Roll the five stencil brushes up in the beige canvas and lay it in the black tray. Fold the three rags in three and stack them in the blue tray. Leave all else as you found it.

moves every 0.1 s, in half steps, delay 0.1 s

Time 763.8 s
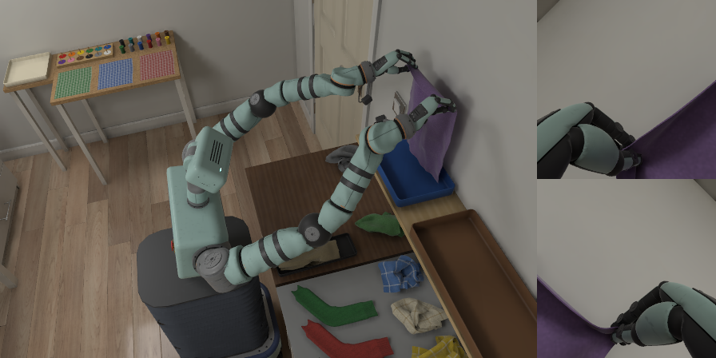C550 R598697461588538529537407509000t513537605i519542606m503540606e508751410 L586700511592537512463593491000t512465605i518460605m503462605e474738525

hold
R488498498500500502500 L488500498500500502500
R482500497499500504500 L482502497499500504500
R480502495499500506500 L480502495499500506500
R479504495499500506500 L479504495499500508500
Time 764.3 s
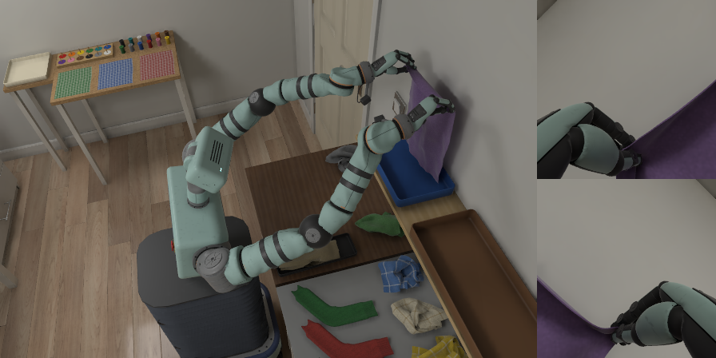C550 R596698461587539529538408509000t513537605i519542606m503540606e509752409 L585701511591539512462592491000t512465605i518460605m503462605e473737527

R479508495499500508500 L477508495499500508500
R477510495497500508500 L475508494499500506500
R473508494497500506500 L472510496497500506500
R473510494499500508500e503510480 L470510496497500508500
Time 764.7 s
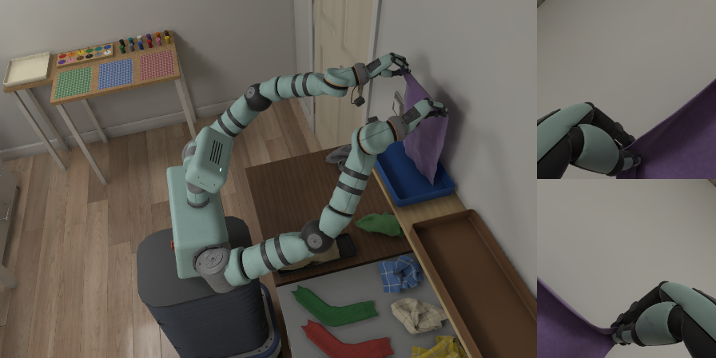C550 R592700460585544528543410510000t513537605i519542606m503540606e510754406 L581703509589544512457590490000t512465605i518460605m503462605e470735532

R469514493498500512500 L469514493498500512500
R465516491496500516500 L465518491498502516500e482486516
R461520492495500518500 L461520490495500518500
R459522492495500518500 L459522492495500518500
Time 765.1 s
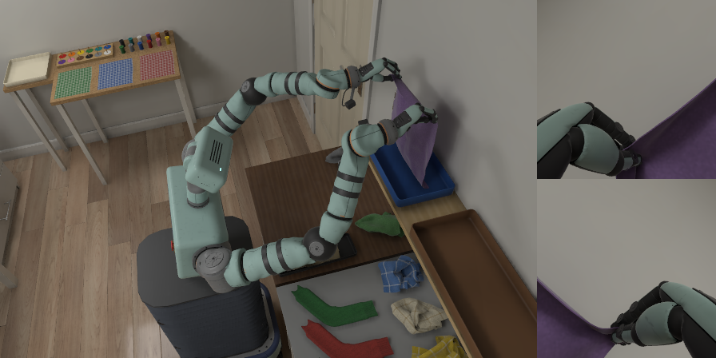C550 R586704458581551527550414511000t513537605i519542606m503540606e511756402 L575707508585551511450586489000t512465605i518460605m503462605e466733537

R461524490495500518500 L461526492495500520500
R465526493495500518500 L465524493495500520500
R469524493496500516500 L469522493496500516500
R473520494496500512500 L471522494498500512500
